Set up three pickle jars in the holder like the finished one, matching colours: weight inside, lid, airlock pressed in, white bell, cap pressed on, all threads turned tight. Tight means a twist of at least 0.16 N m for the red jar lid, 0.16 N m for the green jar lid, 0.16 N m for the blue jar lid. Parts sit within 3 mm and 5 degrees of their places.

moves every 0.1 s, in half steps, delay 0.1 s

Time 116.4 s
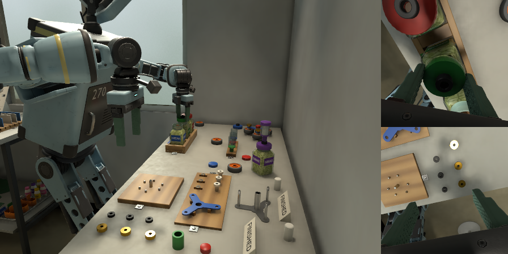C516 R461556423500600500476500403080e389511395 L491591594500600500549500413057e462539665

L501502498498608499500e501488503
L501502498498608499500
L499502497500610500500
L498502499500610500500
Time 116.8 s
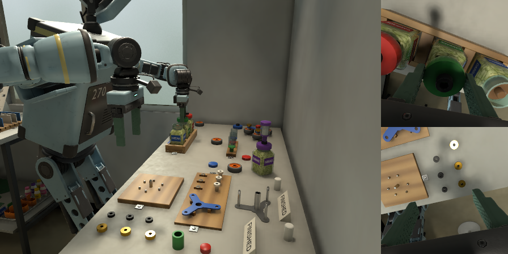C516 R461557423500600500476500403080e389510395 L491591594500600500470500405057e462538665

L498502499498608499500
L500502500500608500500
L500502500500610500500
L500500500500608500500
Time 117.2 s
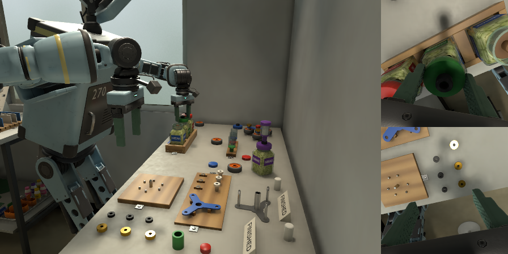C516 R461557423500600500476500403080e389510395 L490591594500600500414500448057e462537665

L500502500500608500500e504490502
L500502500500608500500
L500502500500610500500
L500502500500608500500
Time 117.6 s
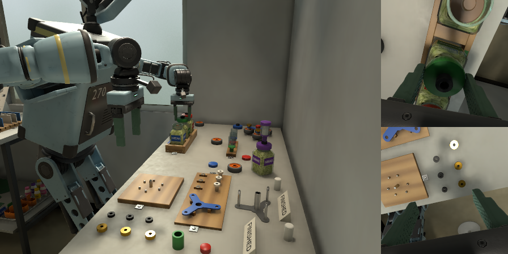C516 R461557423500600500476500403080e389511395 L490592594500600500407500537057e463536666

L500502500500608500500
L501502503501608498500
L502502501501608498500
L502502501500610500500
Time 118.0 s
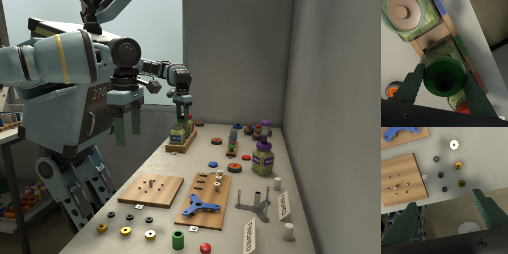C516 R461556423500600500476500403080e389511395 L490592594500600500463500593057e463535666

L502502501500610500500e501488503
L502502501500608500500
L502502501500608500500
L502502501500606500500
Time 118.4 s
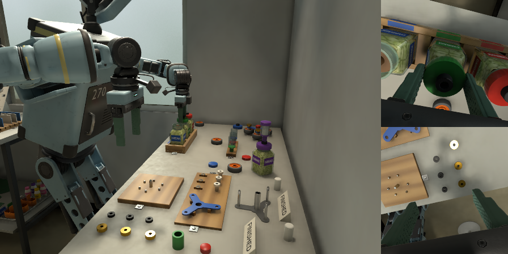C516 R461556423500600500476500403080e389511395 L490592594500600500543500590057e463533666

L502502501500590500500
L503502499500568500511
L503500499500538500500
L500500500
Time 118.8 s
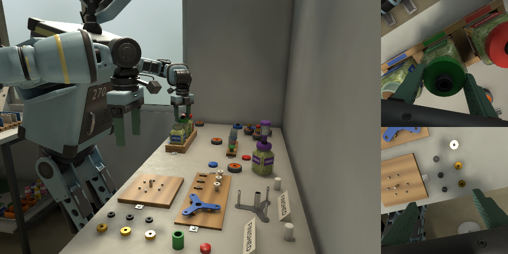C516 R461557423500600500476500403080e389511395 L490592594500600500586500551068e463533666

hold
L500500500500496500500
L501500498500472500500
L501500498500444500500
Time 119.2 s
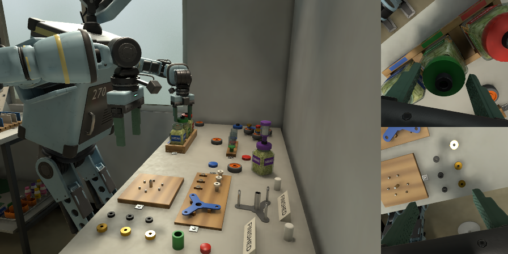C516 R461556423500600500476500403080e389511395 L490592594500600500585500552068e463533666

L501500498500418500500
L500500500500398500500
L500502500500390500500e500500500
L500500500500390500500
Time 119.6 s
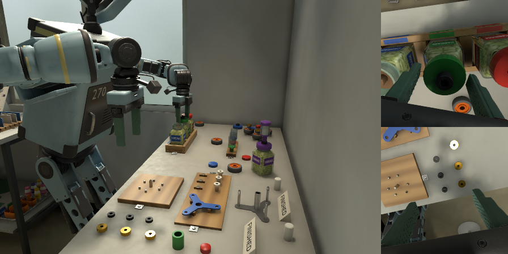C516 R461556423500600500476500403080e389511395 L490592594500600500536500593068e463534666

L500500500500390500500
L497500501500390500500
L500500500500390500500
L500500500500388500500
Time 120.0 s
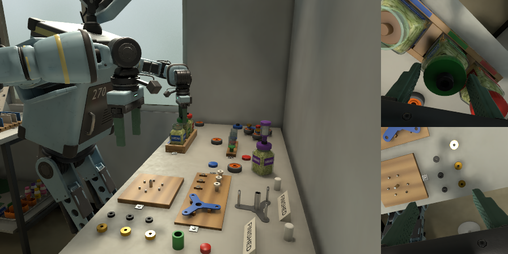C516 R461557423500600500476500403080e389511395 L490592594500600500456500590068e462535666

L500500500500390500500
L500500500500390500500e501500498
L500500500500390500500
L500500500500390500500
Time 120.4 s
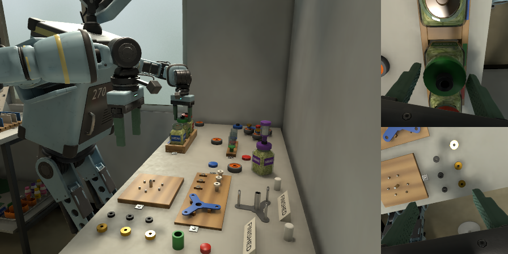C516 R461556423500600500476500403080e389511395 L490592594500600500404500527068e462536666

L500500500499390502500
L500500500499388502500
L500500500500390500500
L500500500500390500500
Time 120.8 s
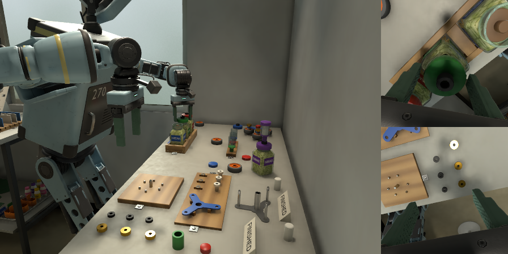C516 R461557423500600500476500403080e389511395 L490592594500600500415500447068e462537666

L500500500500390500500e501500498
L500502500499388502500
L501500498500390500500
L500500500500392500500
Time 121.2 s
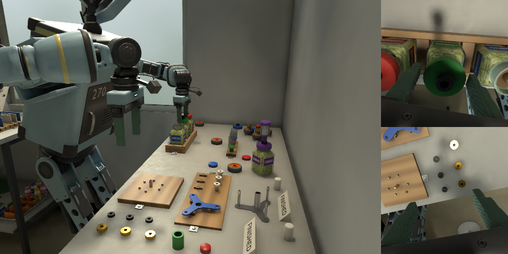C516 R461556423500600500476500403080e389510395 L490592594500600500482500402068e462538666

L500500500500408500500
L500500500499430502500
L500500500500460500500
L500500500500486500500
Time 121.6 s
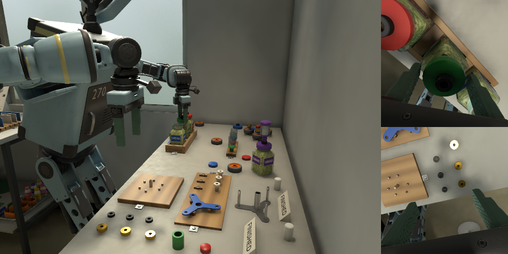C516 R461557423500600500476500403080e389510395 L491592594500600500543500410068e461539665

hold
hold
hold
L497500501500500500483
hold
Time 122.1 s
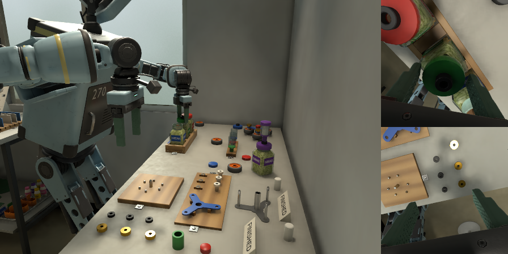C516 R461557423500600500476500403080e389510395 L490592594500600500545500411060e461539665

hold
hold
L500500500500504500500
L500500500500516500500
L500500500500532500500
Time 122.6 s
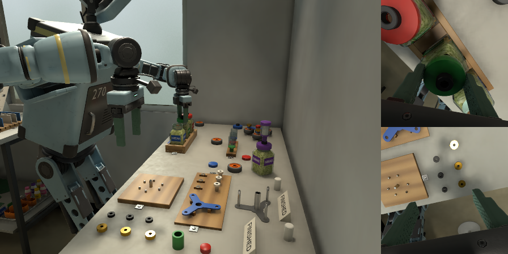C516 R461557423500600500476500403080e389510395 L490592594500600500542500409057e461539666

L500502500500550500500
L500502500500566500500
L500502500500582500500e504490502
L500502500500594500500
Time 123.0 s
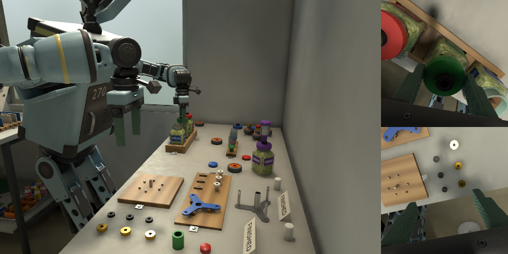C516 R461557423500600500476500403080e389511395 L490592594500600500502500400057e462538666

L500502500500600500500
L500502500500602500500
L500502500500602500500
L500502500500600500500
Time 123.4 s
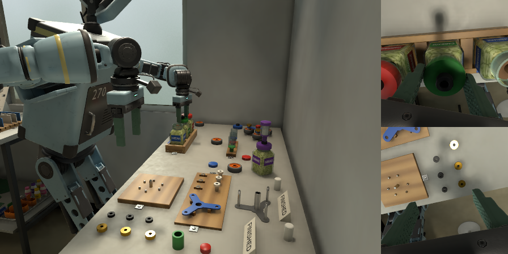C516 R461556423500600500476500403080e389511395 L490592594500600500441500419057e462538666

L500502500500600500500
L500502500500602500500
L500502500500600500500e503486504
L500502500498600499500
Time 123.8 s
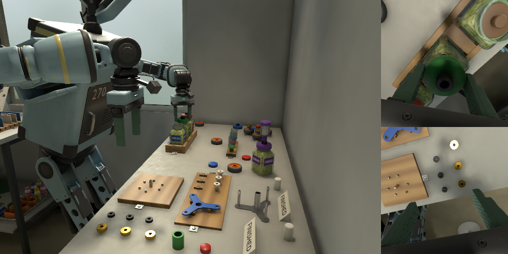C516 R461557423500600500476500403080e389511395 L490592594500600500400500492057e463536666

L500502500500600500500
L500502500500602500500
L500502500500602500500
L500502500500598500500
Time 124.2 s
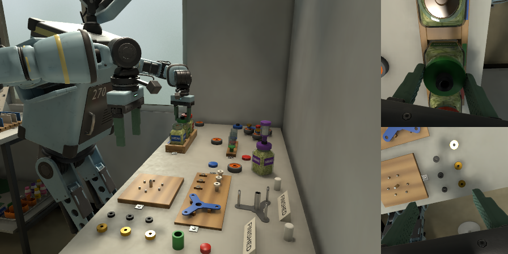C516 R461557423500600500476500403080e389511395 L490592594500600500422500563057e463535666

L500502500500586500500
L500502500498572499490
L500500500498558499500
L500500500500546500500
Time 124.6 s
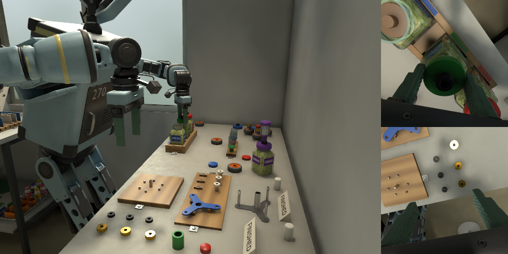C516 R461557423500600500476500403080e389511395 L490592594500600500473500596057e463535666

L502500501500542500500
L502500501500542500500
L502500501500542500500
L500500500500540500500
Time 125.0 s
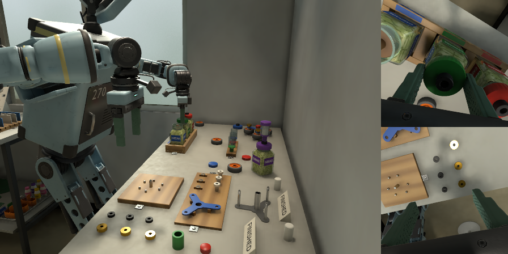C516 R461556423500600500476500403080e389511395 L490592594500600500505500600057e463535666

L500500500500542500500
L502500501500540500500
L502500501500530500500
L500500500500500500500
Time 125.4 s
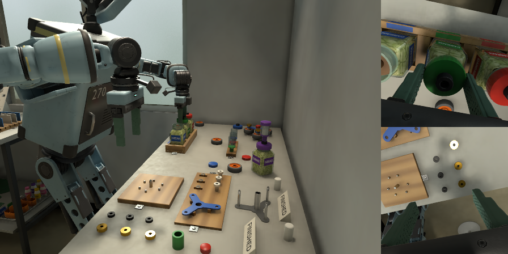C516 R461556423500600500476500403080e389511395 L490593594500600500533500595057e463535666

hold
hold
hold
hold
L500500500500500500511
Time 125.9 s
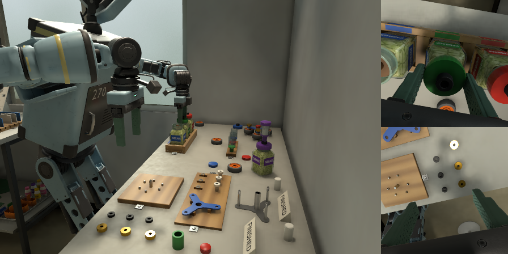C516 R461556423500600500476500403080e389511395 L490593594500600501530500595057e463535666

hold
hold
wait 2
L500484500500498500500
L501456503500496500500
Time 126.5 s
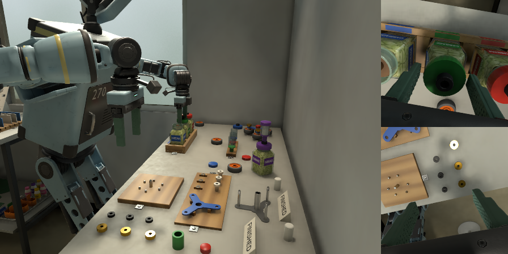C516 R461557423500600500476500403080e389511395 L490592594500600501530500595068e463534666

L509432509500484500500
L520420519499468502510
L534432531498448504500
L543460542500432504500
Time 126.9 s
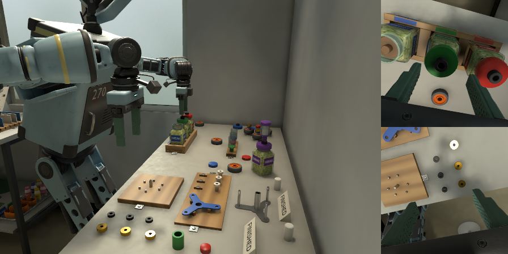C516 R461556423500600500476500403080e389511395 L493577597500600500513500599077e462529668

L550488548499420511500
L551510549497414514500
L553522550492412516500
L554526548490412515500
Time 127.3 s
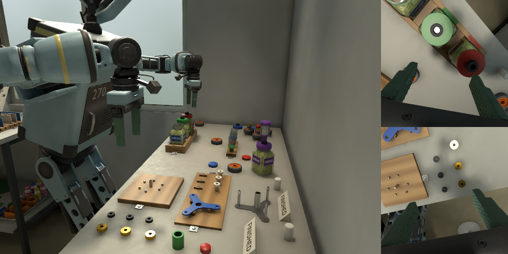C516 R461557423500600500476500403080e389511395 L504576607492600496453500588078e460528670

L557528547489412512500
L557528547487412509500e487496509
L559528548485412508500e483492511
L561526547482412504500
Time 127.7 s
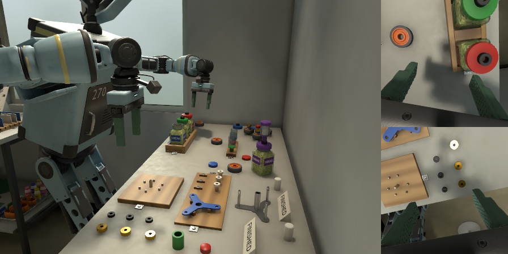C516 R461557423500600500476500403080e389511395 L516582618491598480408500540078e457528671

L563526548482412500500
L565528549483410498500
L565528549484412496500
L566526552483412494500
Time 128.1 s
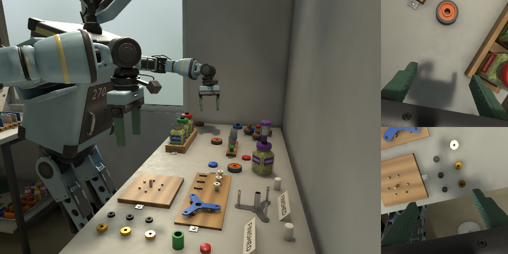C516 R461556423500600500476500403080e389511395 L530588628509594466404500473078e453528673

L566526556488412494500
L564528560496410495500
L564530560499410497500
L564530560500410500500
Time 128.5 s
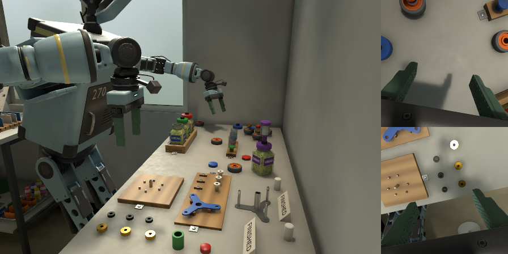C516 R461556423500600500476500403080e389511395 L544594641534591475442500419078e453530673

L559530560500412500500e534518477
L556528558502414501500
L547522549503428499500
L533518532503448499500
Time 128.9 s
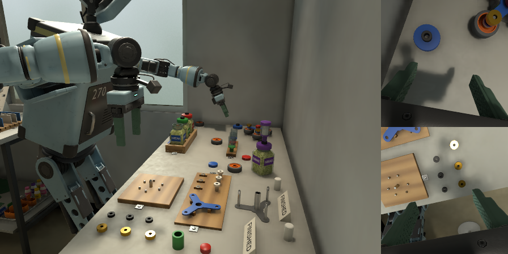C516 R461556423500600500476500403080e389510395 L557600654542591501503499400078e461534667

L518508518500470500500
L508502506500488500500
hold
hold
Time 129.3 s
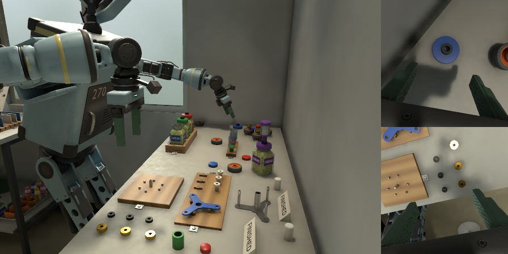C516 R461557423500600500476500403080e389510395 L561602658541591509522499402078e463536665

L503502499
L518516505
L538530508
L553540511
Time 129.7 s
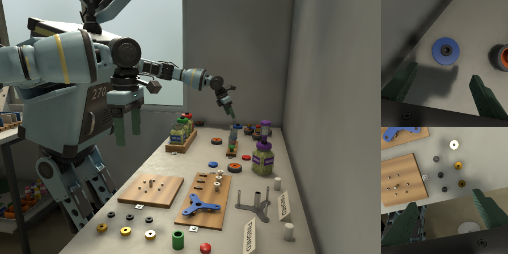C516 R461556423500600500476500403080e389510395 L563604659541591509522500402078e467538661

L555544510
L537546507
L517546502
L505542503
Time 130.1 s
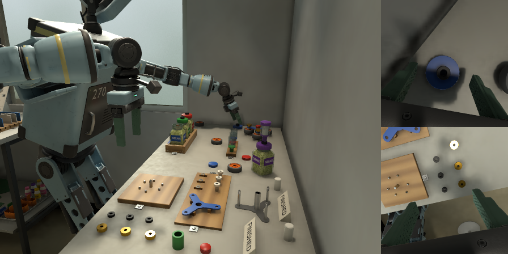C516 R461557423500600500476500403080e389510395 L573614660541591509522500402078e476544649

L502534501
L500520500
hold
L500500500
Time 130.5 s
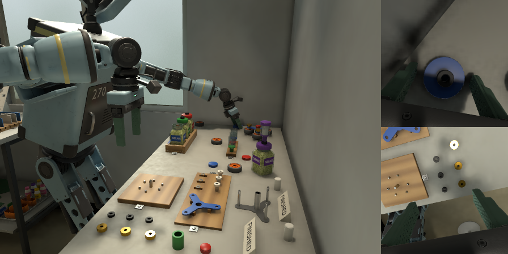C516 R461557423500600500476500403080e389510395 L573620660541591509522500402078e477547646

L500500500500500500469
hold
hold
hold
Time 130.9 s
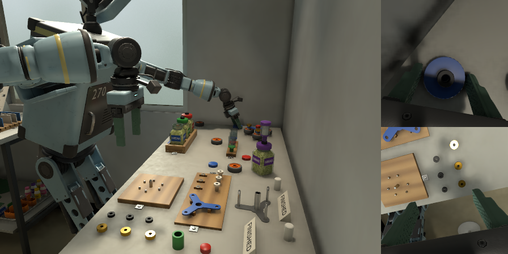C516 R461557423500600500476500403080e389510395 L573620660541591509522500402057e477547646

hold
hold
L498472499
L496442495500502500500
L488414487500506500500e474456554
